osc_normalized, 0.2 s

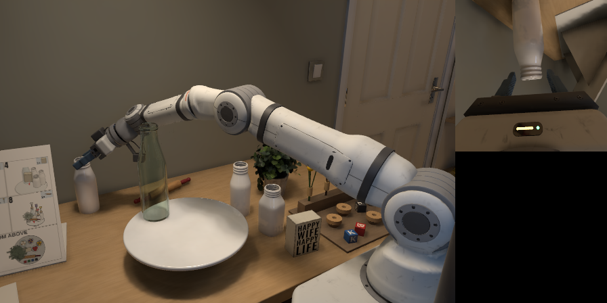R 866 399 171, 43 70 -57, -85 53 1, 66. Base. Camera -210 559 591, 79 -49 -37, -53 -85 0

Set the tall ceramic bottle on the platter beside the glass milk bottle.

[0.007, 0.007, -0.010, 0.000, 0.000, 0.000, -0.20, 0.000, 0.000, 0.000]
